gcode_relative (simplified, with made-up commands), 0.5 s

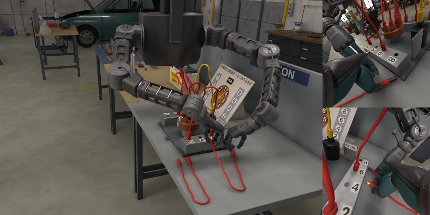R 511 73 890, -15 0 -99, 6 100 0, 10, tips 15 36 124, 20 61 126, 4 61 125, -13 57 122. L 518 187 854, -14 4 -99, 24 97 0, 28, tips 15 -25 124, 21 -68 125, 4 -69 125, -12 -68 122. Base. Camera 1510 -372 1500, -90 20 -39, 20 98 2

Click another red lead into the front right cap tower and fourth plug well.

T1 G91 G1 X0.0 Y0.0 Z0.0 A0.0 B0.0 C0.0 S0.0
T2 G91 G1 X-1.5 Y1.9 Z-7.1 A-0.3 B-0.1 C-2.2 S28.4
